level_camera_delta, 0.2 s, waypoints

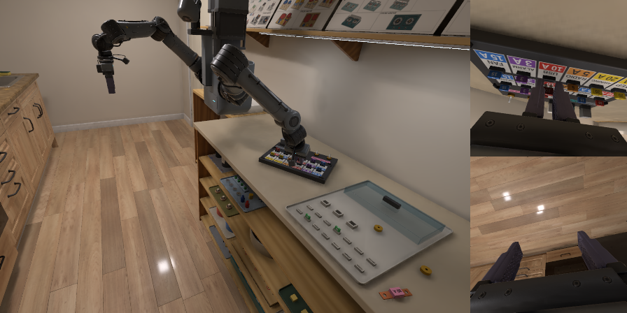R -602 292 1206, 0 100 0, 41 0 -91, 94. L 316 512 948, 34 80 50, -83 1 55, 18. Base. Camera 572, 2 47 88, 100 -5 0

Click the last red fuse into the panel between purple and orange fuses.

L501505499500500500482 B500500500
